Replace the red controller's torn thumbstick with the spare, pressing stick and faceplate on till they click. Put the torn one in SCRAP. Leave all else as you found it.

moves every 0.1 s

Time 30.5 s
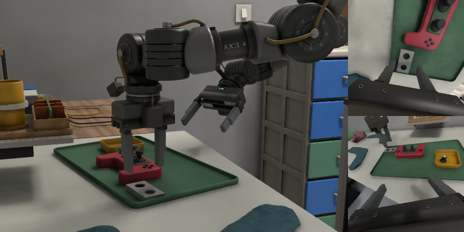C512 R516566526446554435423500564110e612510586 L485572456500600500585500552056e553508449

L500518495
L499510501
L500504502
hold
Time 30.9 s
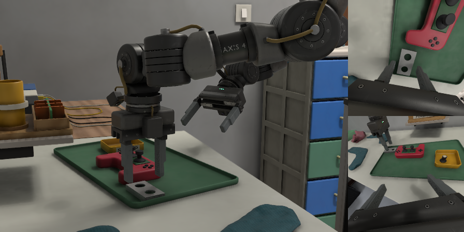C512 R516566526446554435423500564110e612510586 L485575456500600500585500552056e553507444

hold
L500505500
L500510500
L500515501
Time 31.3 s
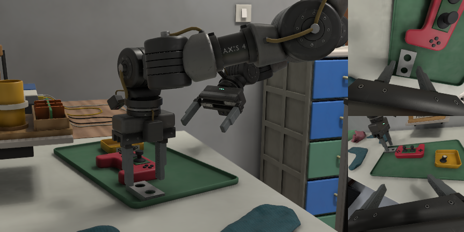C512 R516566526446554435423500564110e612510586 L485578456500600500585500552056e553507443

L500517501
L500515500
L499510499
L499506499
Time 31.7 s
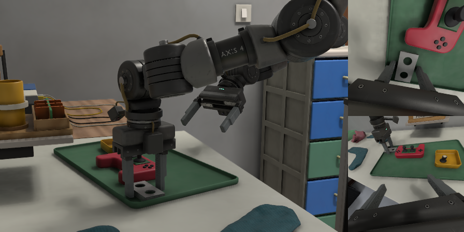C512 R516566526446554435423500564110e612510586 L485582456500600500585500552056e552506441

hold
hold
hold
hold
L500502500500500500474
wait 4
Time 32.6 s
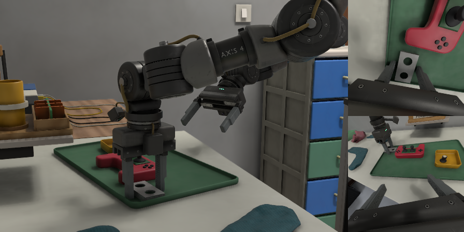C512 R516566526446554435423500564110e612510586 L485583456500600500585500552056e552506441

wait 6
L500501501
hold
L500501501
hold
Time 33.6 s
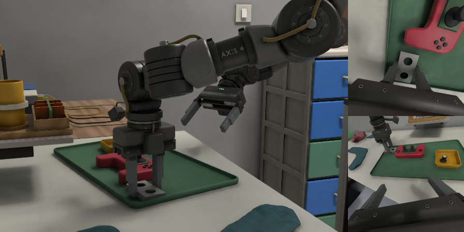C512 R516566526446554435423500564110e612510586 L485583456500600500585500552042e552507441

hold
hold
L500494500
L499484501
L499472501500501500500
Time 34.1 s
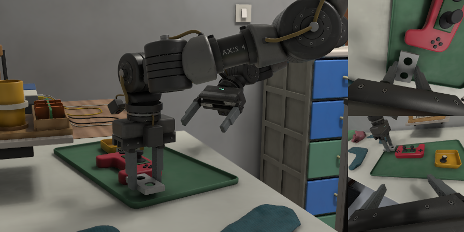C512 R516566526446554435423500564110e612510586 L485579456500600500585500552042e553507442

L499464504
L496471520
L492482538
L489492549
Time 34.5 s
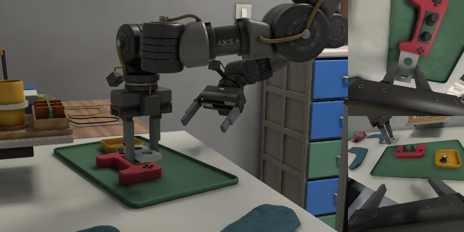C512 R516566526446554435423500564110e612510586 L483566467500600500586500551042e552507455

L488499553
L488501552
L490502547
L493505535
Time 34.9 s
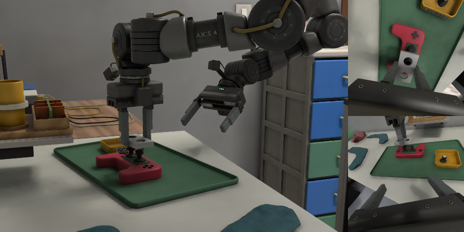C512 R516566526446554435423500564110e612510586 L478566488501600499586500551042e545504461

L496507520
L498506508
hold
hold
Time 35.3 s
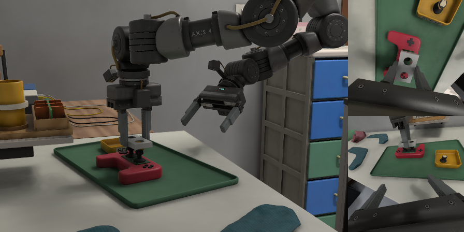C512 R516566526446554435423500564110e612510586 L478568491500600500586500551042e543502462

hold
L500505500
L499509500
L499511499
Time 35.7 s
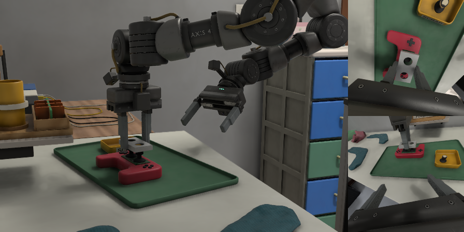C512 R516566526446554435423500564110e612510586 L478569491500600500586500551042e542502461

L499511499
L500510499
L500509500
L500511501
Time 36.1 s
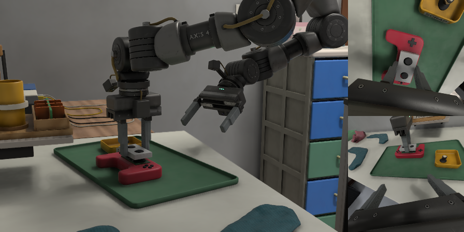C512 R516566526446554435423500564110e612510586 L477573491500600500586500551042e541501460

L500514501
L500515500
L500515500
L500518500
